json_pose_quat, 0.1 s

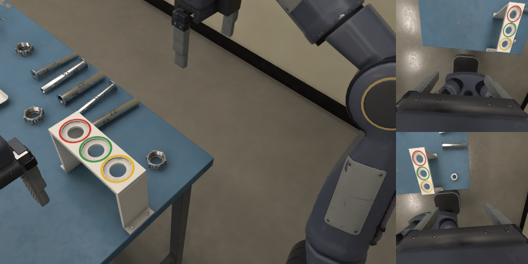R 422 -313 383, 0 0 -100, 0 -100 0, 110. L 365 97 398, 0 0 -100, 0 -100 0, 110. Base. Camera 135 79 749, 36 -51 -78, -75 -66 8
{"right": {"position": [0.422, -0.313, 0.383], "rotation": [0.001, -1.000, 0.000, 0.001], "gripper": 0.110}, "left": {"position": [0.365, 0.097, 0.398], "rotation": [0.000, -1.000, 0.000, 0.001], "gripper": 0.110}, "base": [0.000, 0.000, 0.000]}

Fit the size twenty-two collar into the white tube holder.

{"right": {"position": [0.425, -0.310, 0.372], "rotation": [0.001, -1.000, 0.009, 0.002], "gripper": 0.070}}
